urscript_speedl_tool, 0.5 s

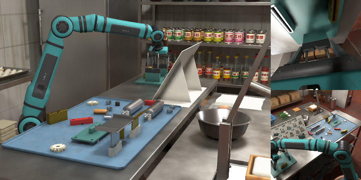R 156 401 2241, 14 91 40, -94 0 34, 89. Base. Camera 495, 0 25 97, 100 0 0

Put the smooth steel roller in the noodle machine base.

speedl(in_tool([-0.005, 0.001, -0.008, 0.00, 0.00, 0.00]), a=5)
rq_move(13)
set_base([0.000, 0.000, 0.000])
